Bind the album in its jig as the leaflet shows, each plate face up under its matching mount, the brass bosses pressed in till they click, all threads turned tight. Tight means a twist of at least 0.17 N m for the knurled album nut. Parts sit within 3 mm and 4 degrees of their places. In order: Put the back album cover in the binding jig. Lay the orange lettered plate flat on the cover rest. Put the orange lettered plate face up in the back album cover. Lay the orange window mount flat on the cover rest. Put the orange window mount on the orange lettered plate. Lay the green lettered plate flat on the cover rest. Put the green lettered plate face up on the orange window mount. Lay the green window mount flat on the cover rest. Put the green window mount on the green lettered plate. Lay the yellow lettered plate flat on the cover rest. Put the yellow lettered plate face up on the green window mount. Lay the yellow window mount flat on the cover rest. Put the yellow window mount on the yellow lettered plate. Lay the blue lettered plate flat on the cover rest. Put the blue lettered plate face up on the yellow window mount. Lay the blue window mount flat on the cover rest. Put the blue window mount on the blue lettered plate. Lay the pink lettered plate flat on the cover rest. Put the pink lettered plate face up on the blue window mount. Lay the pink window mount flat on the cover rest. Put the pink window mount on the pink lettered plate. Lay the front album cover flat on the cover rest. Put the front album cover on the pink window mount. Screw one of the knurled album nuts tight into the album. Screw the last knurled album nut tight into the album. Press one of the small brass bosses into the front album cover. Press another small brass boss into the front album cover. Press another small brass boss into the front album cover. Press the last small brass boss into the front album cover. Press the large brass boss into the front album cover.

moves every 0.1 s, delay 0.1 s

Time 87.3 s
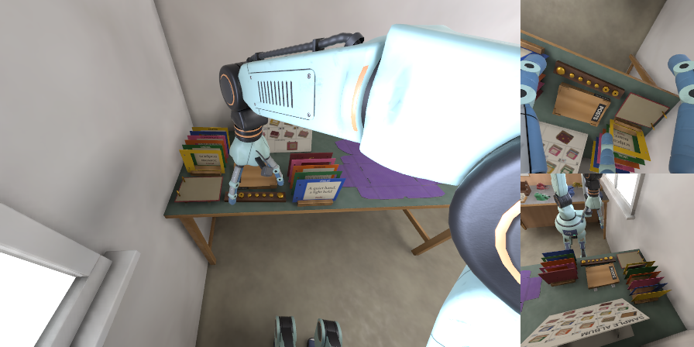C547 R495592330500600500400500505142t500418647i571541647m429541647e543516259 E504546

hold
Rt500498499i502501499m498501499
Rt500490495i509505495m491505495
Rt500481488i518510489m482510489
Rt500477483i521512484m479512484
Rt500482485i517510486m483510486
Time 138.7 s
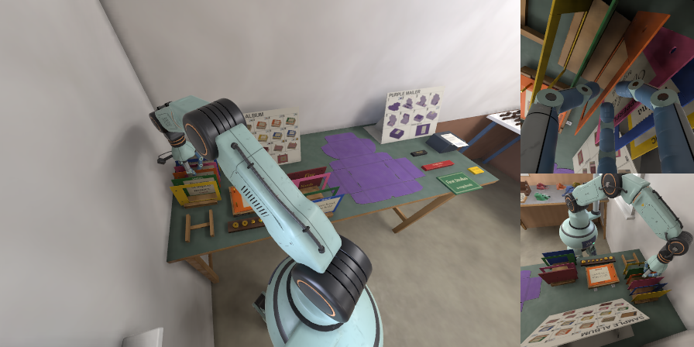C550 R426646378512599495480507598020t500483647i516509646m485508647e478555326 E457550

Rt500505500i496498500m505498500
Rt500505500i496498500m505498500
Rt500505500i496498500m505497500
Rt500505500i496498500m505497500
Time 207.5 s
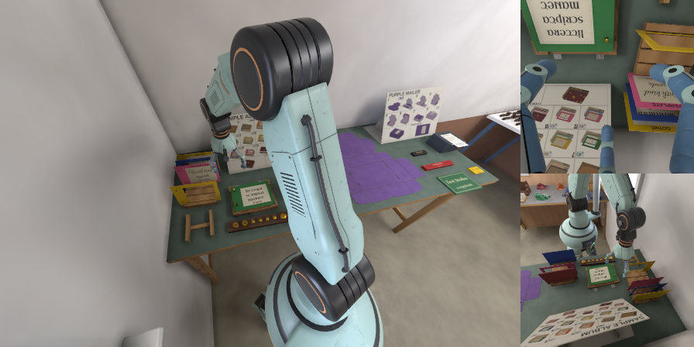C550 R461631379500600507409497541107t500433647i550529647m449530647e505525314 E457550

R455504529501535504500t500508499i490494500m510494500
R455505530501534504500t500508500i490494500m510494500
R455504530502533504500t500509500i490494500m510494500
R455503530502532504500t500510500i489494500m510494500
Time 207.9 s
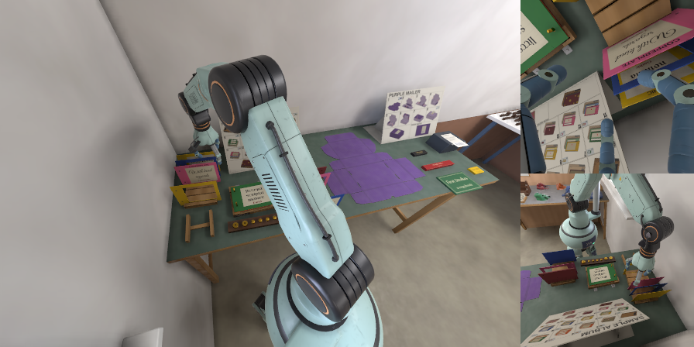C550 R441632392499600509442492581082t500443647i539522647m461523647e493539324 E457550

R455501530502530504500t500510500i489494500m511494500
R457499529502525504500t500509500i489494500m511494500
R463500525502519503500t500511500i489494500m511494500
R477509516501511502500t500512500i490494500m511494500
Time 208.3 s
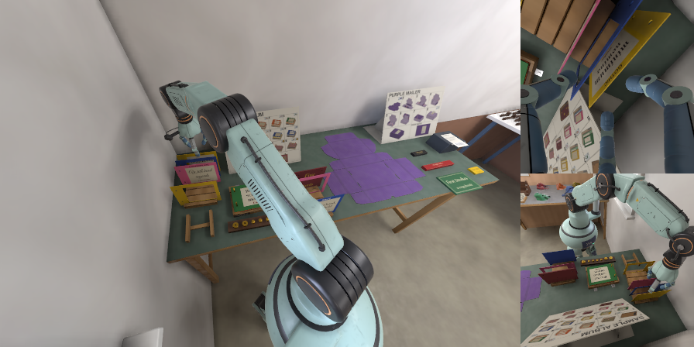C550 R423632404499599511478489597054t500456647i526515647m473516647e481562333 E457550

R491516507501504501500t500513500i495497500m505497500
R498511502501501501500t500513500i496498500m505497500
Rt500513500
Rt500504498i493496497m507496497
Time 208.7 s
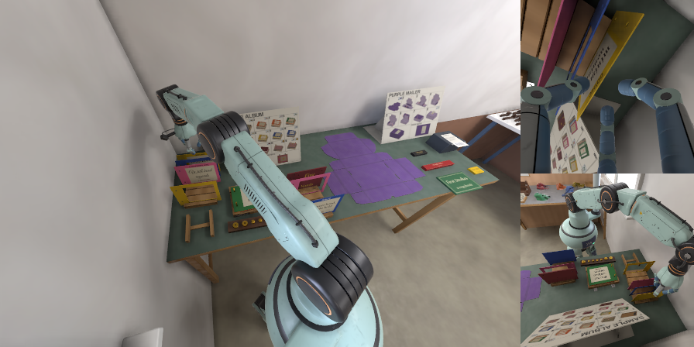C550 R420636406498599511482488598035t500470647i520512647m479512647e479567335 E457550

Rt500513494i482489490m518489490
R500501500t500505499i495497498m505497498
R500507500t500512497i491495495m509494495
R500513500499499500500t500514494i488493492m513493492
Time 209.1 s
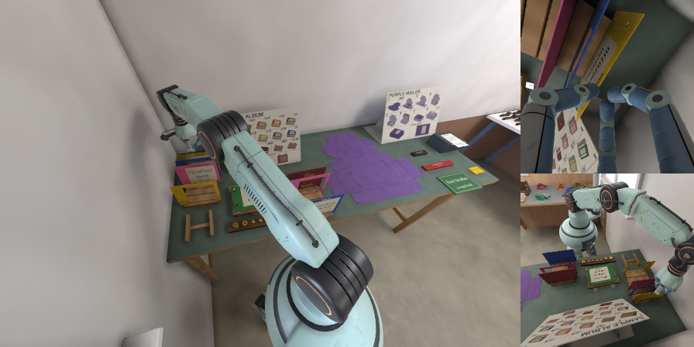C550 R420637406498599512481488598010t500482644i509505642m491505642e479567335 E457550

R501517500t500496502i510506504m490506504
R501517500
R501515500
R500512500t500496502i506504503
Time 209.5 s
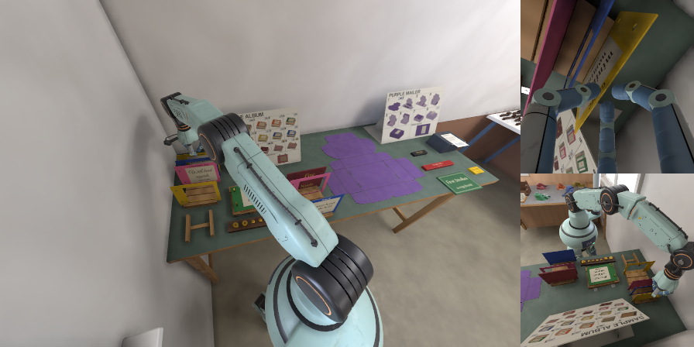C550 R420644406498599511480489597021t500480645i516509645m484509645e479569335 E457550

R500507500m498501501
hold
hold
Rt500505500i495497500m504498500
hold
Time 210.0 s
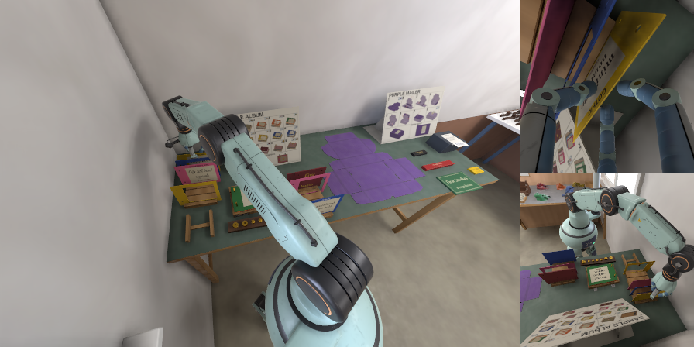C550 R420646406498599511480489597027t500479647i519511647m481511646e479569335 E457550

Rt500505500i495497500m504498500
Rt500505500i495497500m504498500
Rt500505500i495497500m504498500
Rt500505500i495497500m504497500
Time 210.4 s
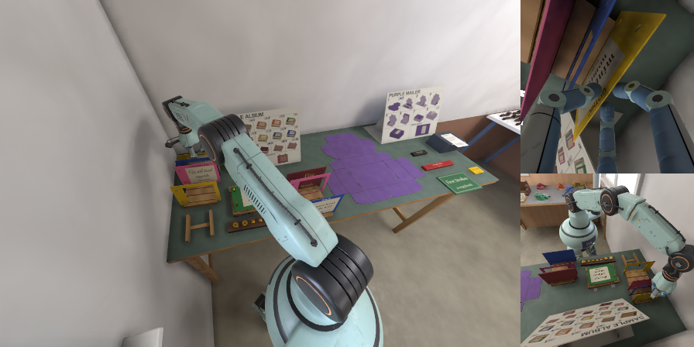C550 R420646406498599511480489597014t500486647i512507647m486508647e479569335 E457550

Rt500505500i495497499m504497500
Rt500505500i495497499m504497500
Rt500500499i495497500m504498500
Rt500499499m505498500
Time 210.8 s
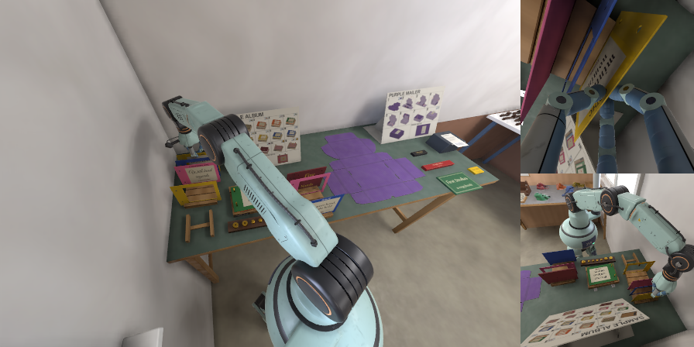C550 R420646406498599511480489597005t500489647i508505647m491505647e479569336 E457550

R500501500i496497499m505497499
Rm505497500
Rt500506498i493496495m506497496
Rt500510495i486492491m512494492
R500498500t500514493i482490487m516491488
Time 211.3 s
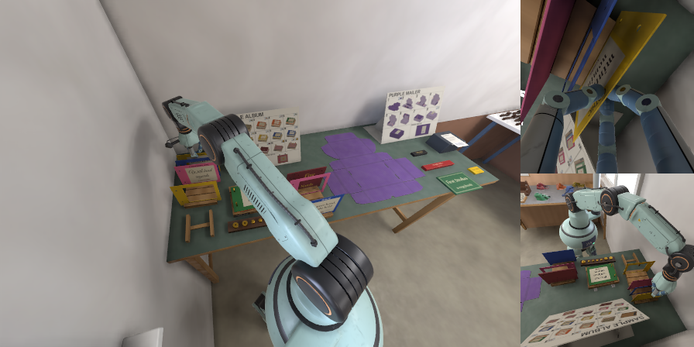C550 R420647406498599511480489597001t500488646i506503647m493503647e479569335 E457550

R500488501i483490488
R500477501
R500465499502500501500
R500454497504500501500
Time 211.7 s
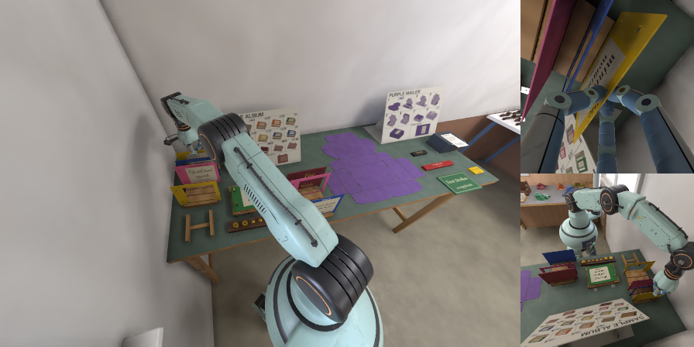C550 R420642406498599511480489597000t500490646i505503646m494503646e479568335 E457550

R501447495505500501500
R501444494506500501500
R501441492507499501500
R502443489506498500500
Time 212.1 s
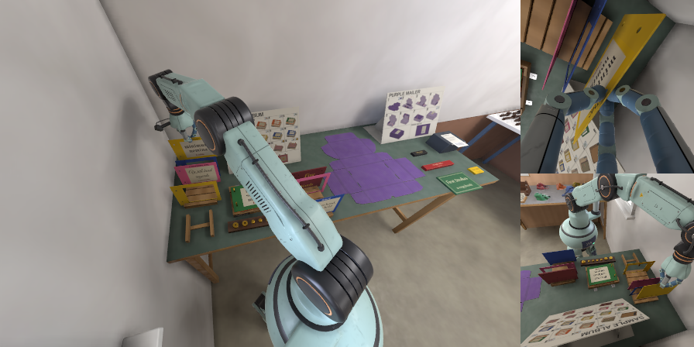C550 R421616404495598520481480596000t500490646i505503646m494503646e483551327 E457550

R503447481505494499500
R504452470504489498500
R507462459505481495500
R509470451507473493500
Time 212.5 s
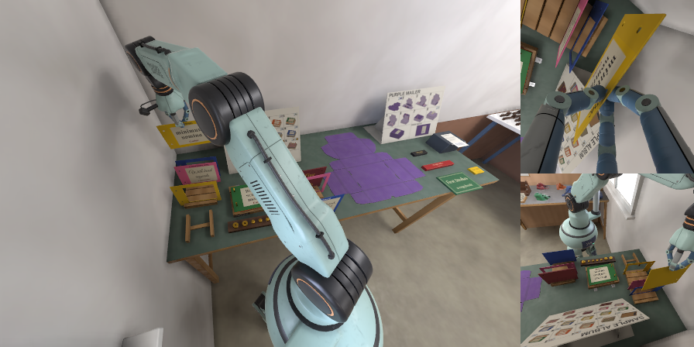C550 R422596396494596526472473592000t500490646i505503646m494503646e488539319 E457550

R509479446508468491500
R510486443509464489500
R510491443509463487500
R510493442510463486500
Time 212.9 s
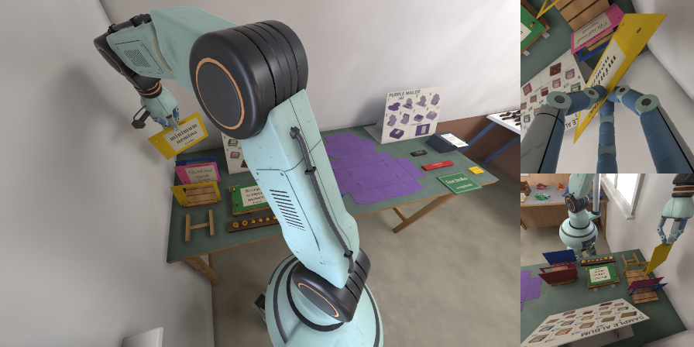C550 R427586373492593536430469564000t500490646i505503646m494503646e501520299 E457550

R509496442511462484500
R509500444511462482500
R509508450511462481500
R508518455512461480500
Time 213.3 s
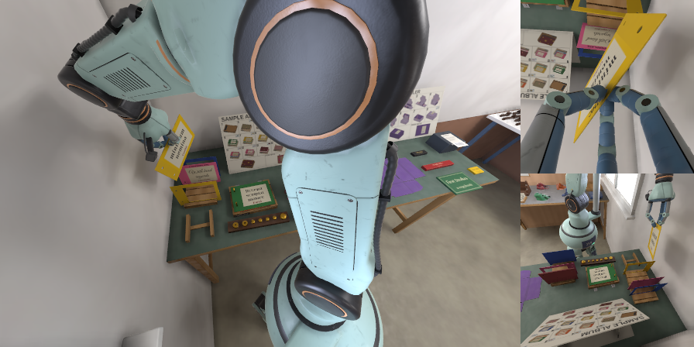C550 R431584348489588547402483509000t500490646i505503646m494503646e515511284 E457550

R506529462513462478500
R505538470513464477500
R503547478513465476500
R502554484513466476500
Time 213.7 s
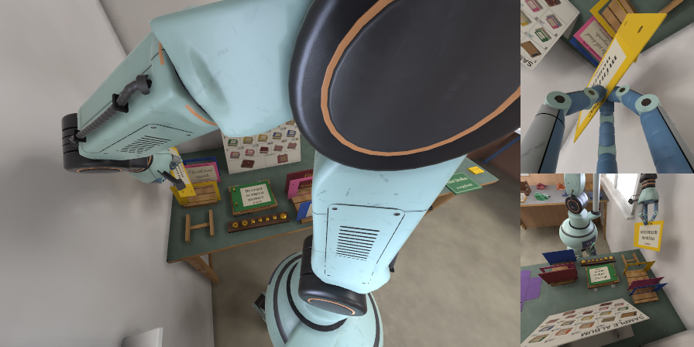C550 R435599330486580559418524447000t500490646i505503646m494503646e518510279 E457550

R502557487513468476500
R502557488513469475500
R502556488514470475500
R502557488514471474500
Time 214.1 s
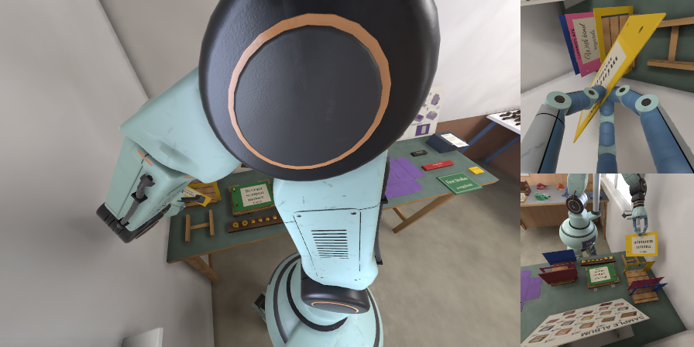C550 R435621325484573567460557428000t500490646i505503646m494503646e506513279 E457550

R502555490512475477500
R502551492510481481500
R501539495506489489500
R501527498502495496500
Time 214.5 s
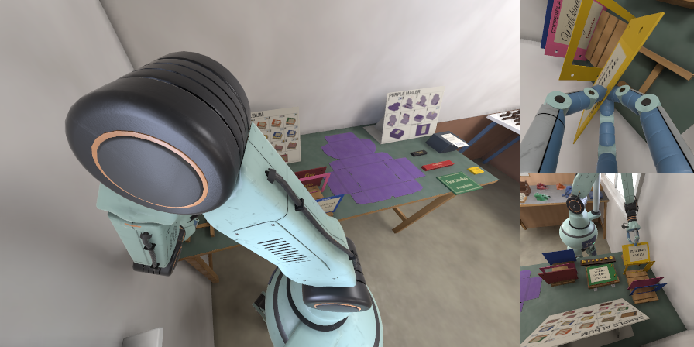C550 R437647321482565574514576437000t500490646i505503646m494503646e480528278 E457550

R501513500
R500504500500500500500
R500500500
hold
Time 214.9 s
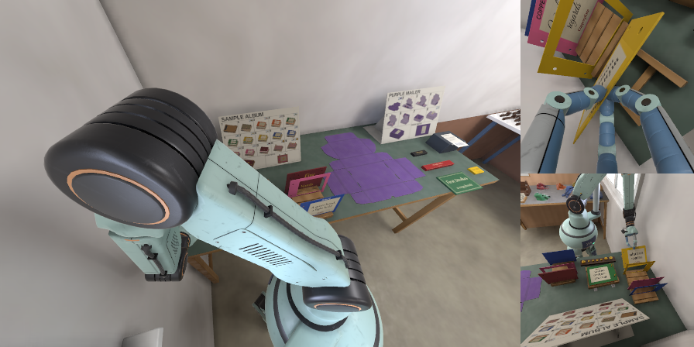C550 R436652321481564574517577438000t500490646i505503646m494503646e477530278 E457550

hold
hold
R502506494t500510495i486492491m513493492
R503512488500499501500t500508496i487493492m511494493
R503515486i489494493m509495494
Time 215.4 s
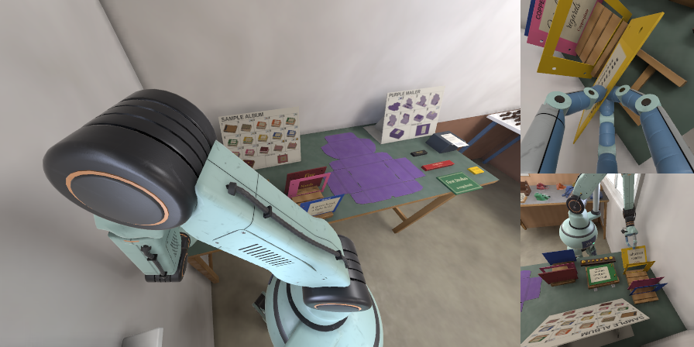C550 R437654319481564574516577438000t500489646i505503646m494503646e475532277 E457550

R503516487t500507497i490494494m508496495
R503517488t500506497i490495494
R503518489i491495495m508496495
R503519491
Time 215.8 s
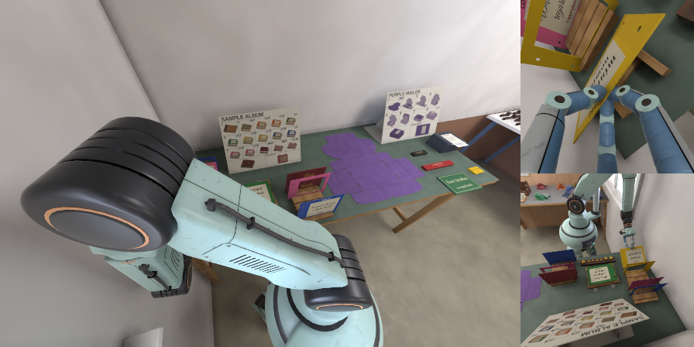C550 R438661313480564574516577438000t500489646i505503647m493503646e469537273 E457550

R502520492i492495495m507496496
R501521494t500505498m507496496
R501520495
R501519496
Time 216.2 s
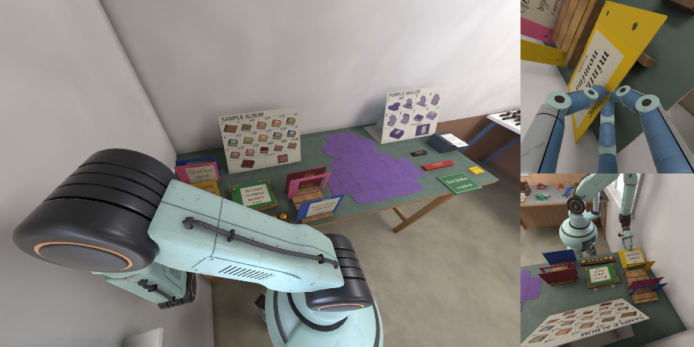C550 R439669311480564574516577438001t500489646i505504647m493504647e464543271 E457550

R501517498i492494495
R501511499
hold
hold
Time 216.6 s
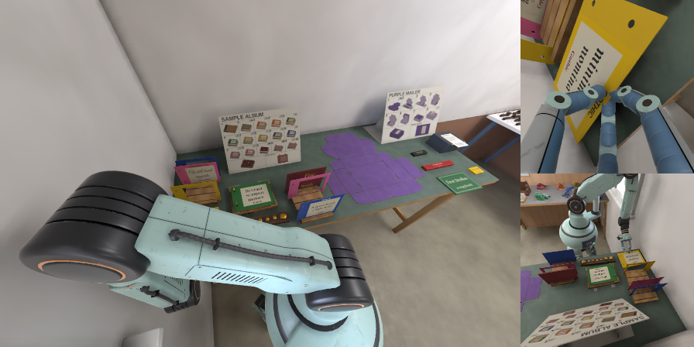C550 R440676309480564574516577438002t500489646i505505648m493506647e459550270 E457550

hold
Rt500504498i494494495m505495496
Rt500499500i501498498m499499498
Rt500493500i509503499m492503499
Rt500492501i511504500m490504500
Rt500492501i511504500m490504501
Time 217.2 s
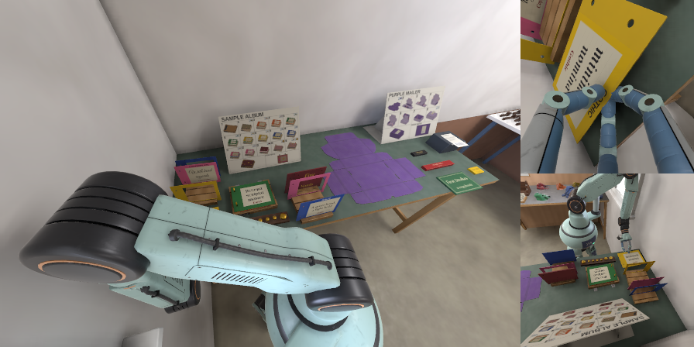C550 R440676309480564574516577438007t500487646i508506647m491507646e459550270 E457550

Rt500496500i506503500m495502500
Rt500499500m498501500
hold
R500501496
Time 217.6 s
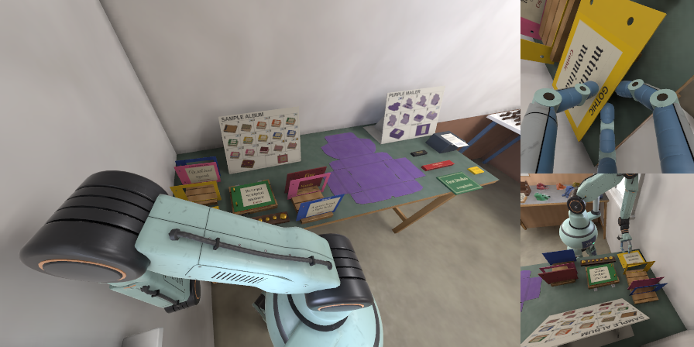C550 R440676309480564574516577438024t500480647i517510646m483510646e459550270 E457550

R502503490
R503498486
R504489486i499500500
R503483488
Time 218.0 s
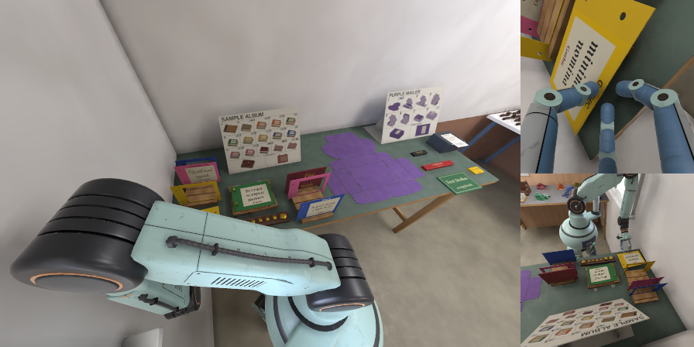C550 R441675305480564574517577438024t500480647i518510646m483510646e460548266 E457550

R502481493
R501486497
R500494499
R500499500
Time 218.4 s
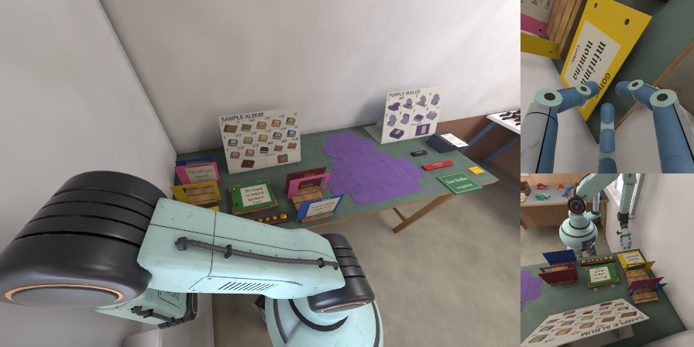C550 R441669302480564574516577438024t500480647i517510646m483510646e464543265 E457550

hold
hold
R499497505496506506500t500488500i511506500m490506500
R498493510492514514500t500476500i521512500m479512500
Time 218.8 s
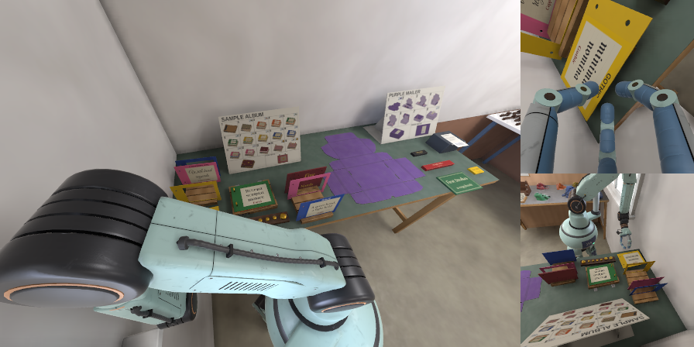C550 R442668302480565574515576437024t500480647i517510646m483510647e464543265 E457550

R498490516487522521500t500467500i530517500m471517500
R499489519484528525500t500464500i533519500m467519500
R499488520482532527500t500463499i534520499m466519499
R498490519483533526500t500463494i534520494m466519494
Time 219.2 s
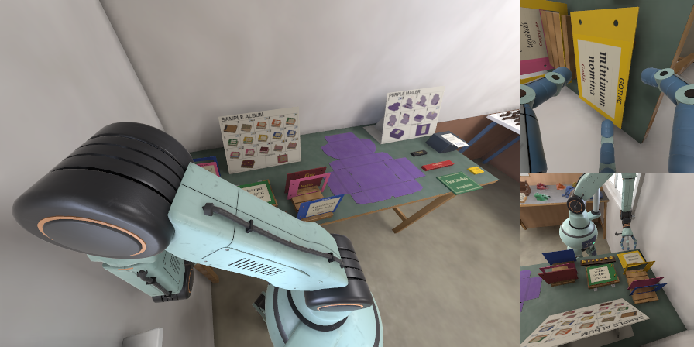C550 R441664310483575564458553426114t500434648i556532648m444532648e473533276 E457550

R498493517483535524500t500467487i534519485m466519485
R498496514483536523500t500474485i524513486m476514486
R498498512484538522500t500486490
R499501510484538520500
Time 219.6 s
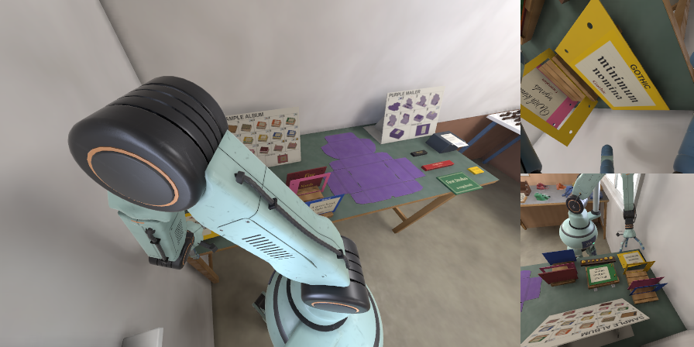C550 R440662316487585551411513456142t500400635i588551634m412551634e480528284 E457550

R499503509485538519500
R499503509485539517500t500499498i501501499
R500504509485541515500t500499499
R499504509485542514500
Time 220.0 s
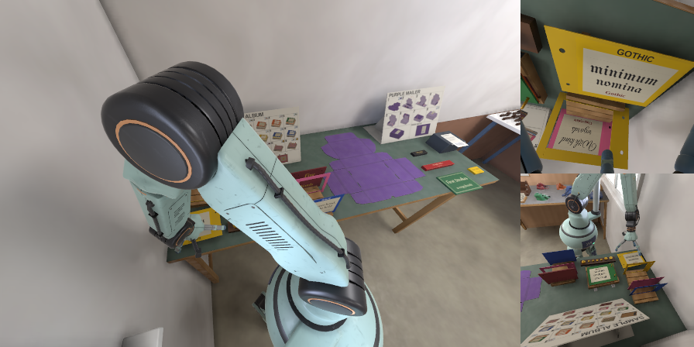C550 R439663319490592539401486508142t500397631i590552633m410552633e482528288 E457550

R499504508486541512500
R500504508487541510500
R500504508487542508500
R499504507488543507500
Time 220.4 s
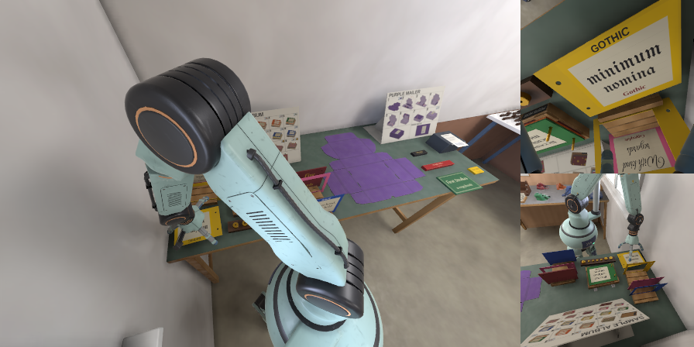C550 R439665323494597524430479569142t500396631i590552632m410552633e483529294 E457550

R499504507488544505500
R500504508488544504500
R499505508489544502500
R499508507490540500500
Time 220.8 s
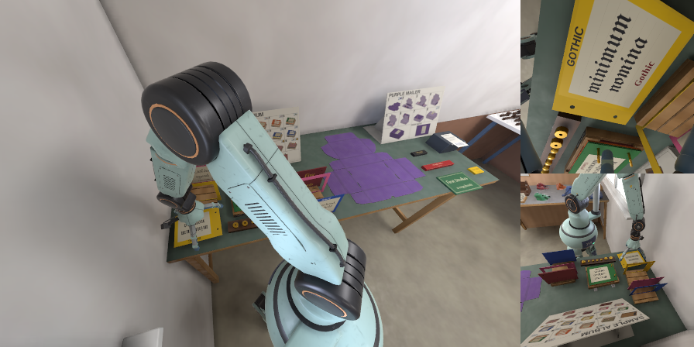C550 R439667326499600506501494600142t500396631i590552632m410552633e482532302 E457550

R500516504493526500500
R500520502497512500500
R500514500
hold
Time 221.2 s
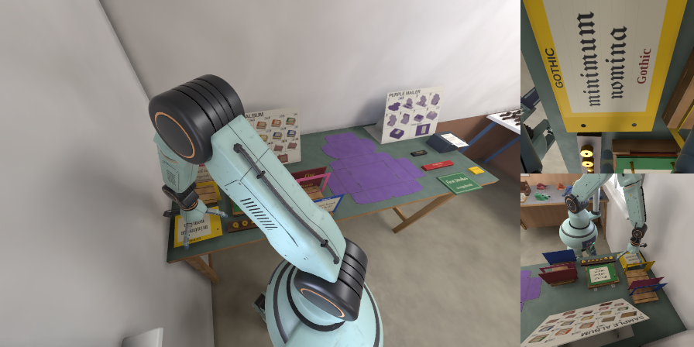C550 R439674327500600499526501597142t500396631i590552632m410552633e480537306 E457550

hold
hold
R499505501500498500500t500511509i489494508m510494507
R499509500501497500500
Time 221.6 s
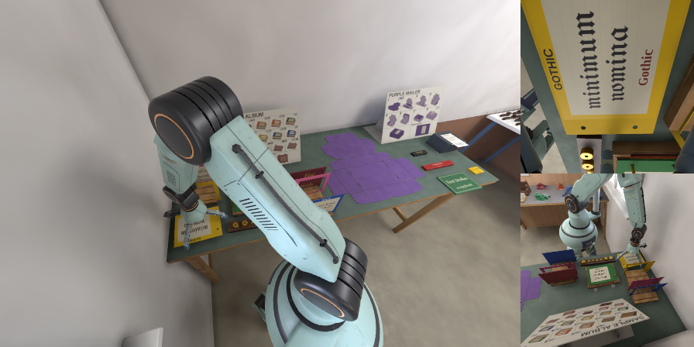C550 R438675327500600500525500597142t500398633i589551634m411551634e478538307 E457550

R500510500501497500500t500511509m509495507
R500508500t500511507i489493508m511494508
R500504500t500511506i491494507m510494507
Rt500502501i497498502m503498502
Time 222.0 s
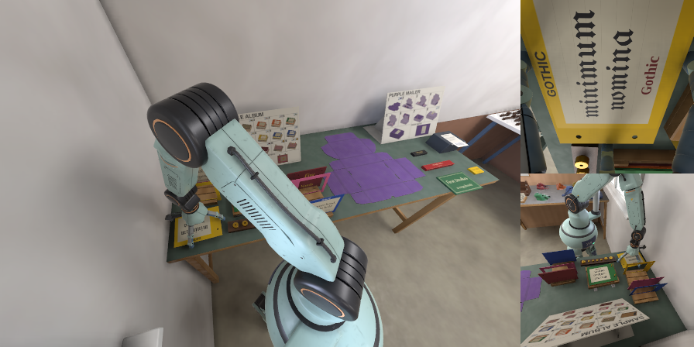C550 R438678327500600500522500598142t500411643i578545642m424544643e477540307 E457550

Rt500502500i495497502m502499500
Rt500501500i495496502
hold
Rt500502501i497497502
Rt500503501
hold
R500499500
R500489500500499500500
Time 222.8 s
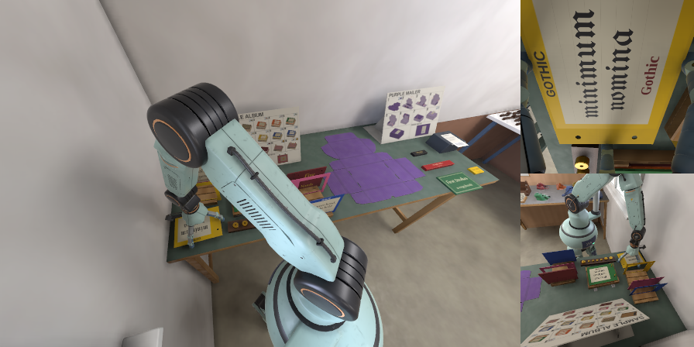C550 R438678327500600501522499598142t500411642i577545642m424544643e477540307 E457550

R502478500500495500500
R508471498500482500500
R514469496499468500500
R517470495499459500500
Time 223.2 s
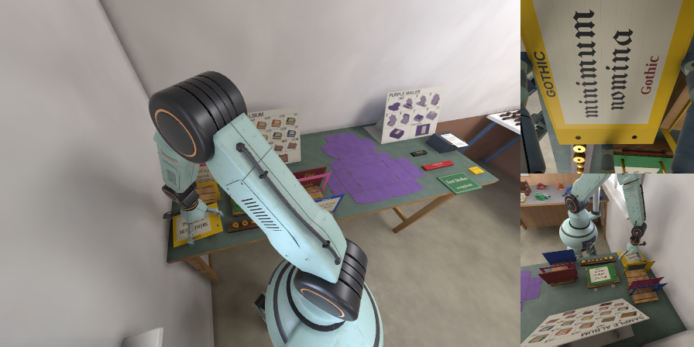C550 R440670327499600501509499600142t500411642i577545642m424544642e482534305 E457550

R519473494500456499500
R519474494500455499500i498496501
R519474495499455499500
R521476498499455500500
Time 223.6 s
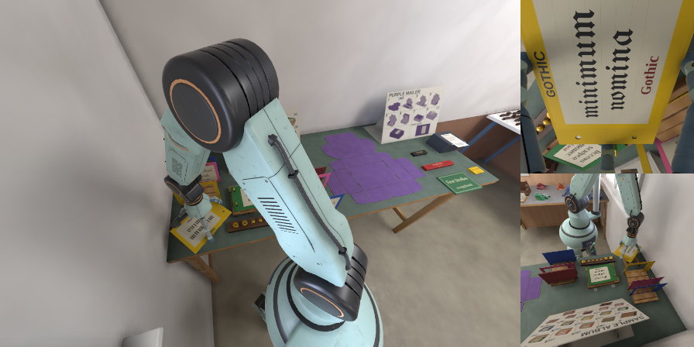C550 R448657325499600500447499585142t500411642i577545642m424544643e493524300 E457550

R524479501499455500500
R527482506500456500500
R530486510500456500500
R535490515500455499500
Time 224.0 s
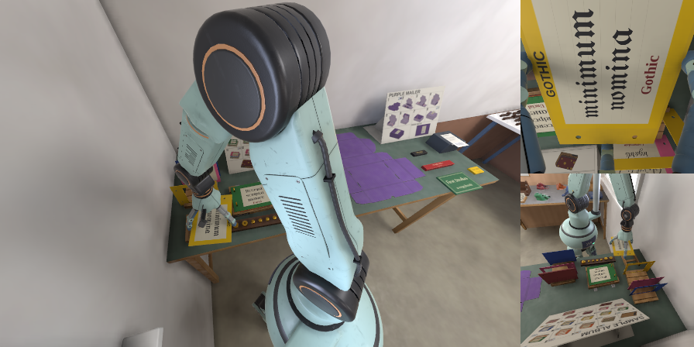C550 R459648325499600500405499532142t500411642i578544642m424544643e504517296 E457550

R539493520500455499500
R541497524500456500500
R544500528500455500500
R544505532500456500500
